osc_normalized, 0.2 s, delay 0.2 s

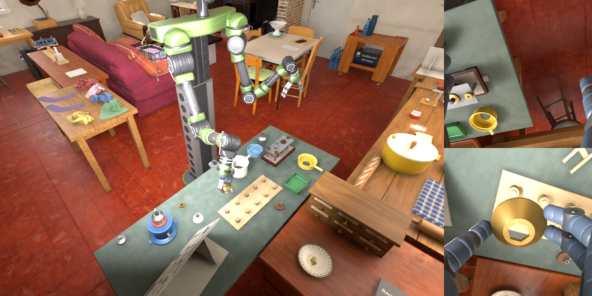R 595 -398 978, 0 0 -100, -38 93 0, 51, tips 0 -35 145, 12 33 146, -12 34 146. L 385 480 1067, 0 0 -100, 34 94 0, 126, tips 0 75 145, 12 -74 147, -12 -74 147. Base. Camera 1136 -902 1875, -56 51 -66, 69 72 -3

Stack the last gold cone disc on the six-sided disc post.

[-0.113, -0.268, 0.087, 0.004, -0.005, -0.063, 0.43, 0.000, 0.000, 0.000, 0.000, 0.000, 0.000, 0.000, 0.000, 0.000, 0.000, 0.000, 0.000, 0.000, 0.000, 0.000, -1.00, 0.000, 0.000, 0.000, 0.000, 0.000, 0.000, 0.000, 0.000, 0.000, 0.000, 0.000, 0.000]
